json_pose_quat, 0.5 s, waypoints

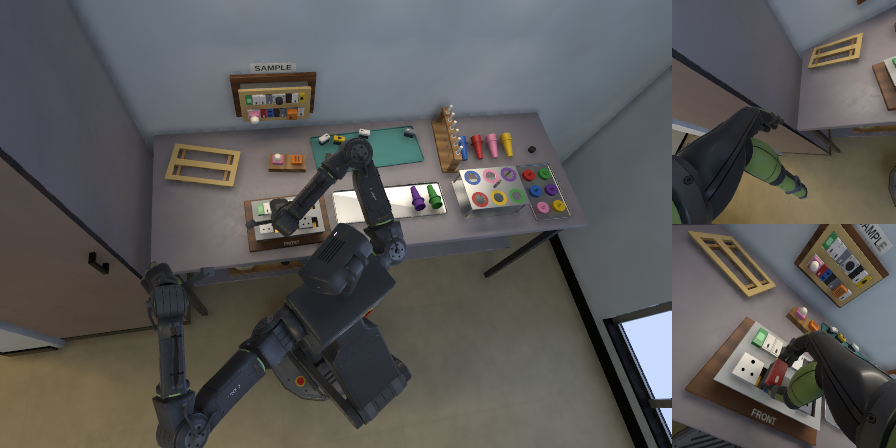R 374 -26 120, 1 0 -100, 88 -48 1, 39, tips 18 19 125, 23 74 126, 5 73 125, -10 43 56, -22 42 51. L 302 359 305, 0 0 -100, -100 0 0, 96, tips 15 12 123, 21 -106 124, 4 -106 125, -13 -107 122, -28 -104 102. Base. Camera -131 301 1377, 26 -35 -90, -63 -77 11
{"right": {"position": [0.374, -0.026, 0.120], "rotation": [0.004, 0.860, 0.510, 0.004], "gripper": 0.039, "thumb": [0.018, 0.019, 0.125], "index": [0.023, 0.074, 0.126], "middle": [0.005, 0.073, 0.125], "ring": [-0.010, 0.043, 0.056], "little": [-0.022, 0.042, 0.051]}, "left": {"position": [0.302, 0.359, 0.305], "rotation": [0.001, 0.707, -0.707, 0.001], "gripper": 0.096, "thumb": [0.015, 0.012, 0.123], "index": [0.021, -0.106, 0.124], "middle": [0.004, -0.106, 0.125], "ring": [-0.013, -0.107, 0.122], "little": [-0.028, -0.104, 0.102]}, "base": [0.000, 0.000, 0.000]}

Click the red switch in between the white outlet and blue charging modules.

{"right": {"position": [0.374, -0.022, 0.109], "rotation": [0.001, 0.857, 0.515, 0.007], "gripper": 0.024, "thumb": [0.020, 0.066, 0.104], "index": [0.021, 0.046, 0.117], "middle": [0.005, 0.050, 0.116], "ring": [-0.010, 0.044, 0.056]}, "left": {"position": [0.302, 0.358, 0.305], "rotation": [0.001, 0.707, -0.707, 0.000]}}
